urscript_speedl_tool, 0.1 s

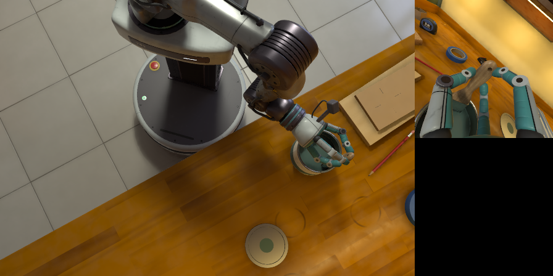R 294 847 94, 77 5 -63, -63 -10 -77, 27, tips 0 -21 123, 17 10 123, -17 10 121. Camera 1915, -1 99 16, 100 1 0

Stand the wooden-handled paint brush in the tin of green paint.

speedl(in_tool([-0.017, -0.001, 0.005, 0.00, 0.00, 0.00]), a=5)
rq_move(229)
set_thumb([0.000, 0.000, 0.000])
set_index([0.000, 0.000, 0.000])
set_middle([0.000, 0.000, 0.000])
